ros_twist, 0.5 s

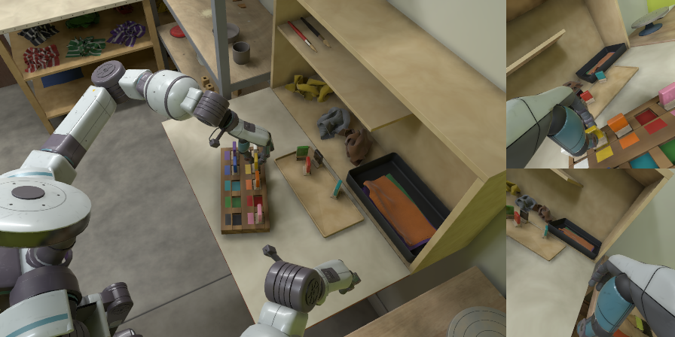R 714 -361 148, 0 0 -100, 100 0 0, 74, tips 21 10 153, 30 105 154, 5 106 155. L 767 128 87, 5 -1 -100, -93 35 -5, 8, tips 22 -43 153, 30 -70 154, 6 -72 154. Base. Camera 418 -595 1088, 26 55 -80, 90 -43 0

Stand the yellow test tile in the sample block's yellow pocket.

right_twist: {linear: {x: 0.000, y: 0.000, z: 0.000}, angular: {x: 0.00, y: 0.00, z: 0.00}}
right_gripper: {position: 0.074}
right_thumb: {thumb_x: 0.000, thumb_y: 0.000, thumb_z: 0.000}
right_index: {index_x: 0.000, index_y: 0.000, index_z: 0.000}
right_middle: {middle_x: 0.000, middle_y: 0.000, middle_z: 0.000}
left_twist: {linear: {x: 0.002, y: -0.001, z: -0.006}, angular: {x: 0.00, y: 0.00, z: 0.02}}
left_gripper: {position: 0.000}
left_thumb: {thumb_x: 0.000, thumb_y: 0.000, thumb_z: 0.000}
left_index: {index_x: 0.000, index_y: 0.000, index_z: 0.000}
left_middle: {middle_x: 0.000, middle_y: 0.000, middle_z: 0.000}
cmd_vel: {linear: {x: 0.000, y: 0.000}, angular: {z: 0.000}}
